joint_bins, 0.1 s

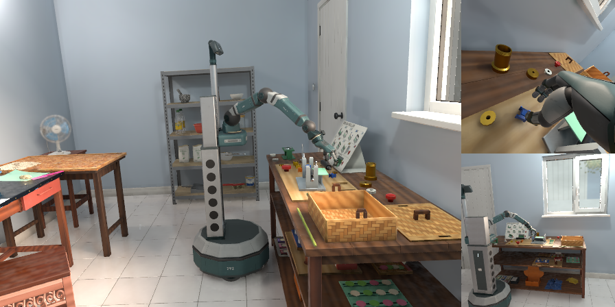R joints 45 58 68 14 21, 606 -503 96, 20 11 -97, 48 -88 0, 33, tips 16 23 124, 24 71 126, 6 72 126. Torso joints 608. Base. Camera 108 -2320 543, -3 98 -20, 100 2 -5

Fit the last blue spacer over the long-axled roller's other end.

128 130 126 128 127 89 128 128 128 128 128 128 128 128 128 128 128 128 128
